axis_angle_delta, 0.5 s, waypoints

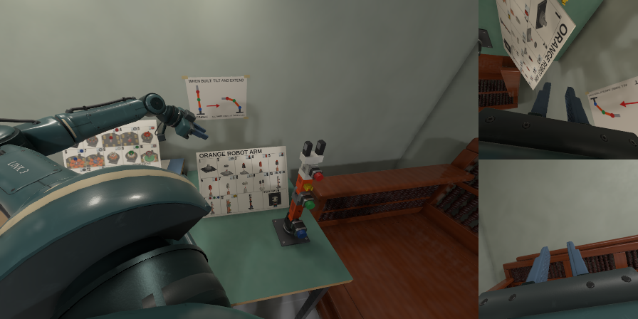R 473 -519 437, 88 -34 33, -36 -93 -1, 31. L 339 623 365, 75 2 -66, 24 92 31, 26. Base. Head 52 33. Camera 84 70 629, 52 66 -55, 78 -62 0

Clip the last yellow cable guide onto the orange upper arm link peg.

right position: 0.0 0.0 0.0
left position: 6.5 16.3 -0.5; rotation: 0.84 0.32 -0.44 19.5
base: 0.0 0.0 0.0
head: -0.1 0.0
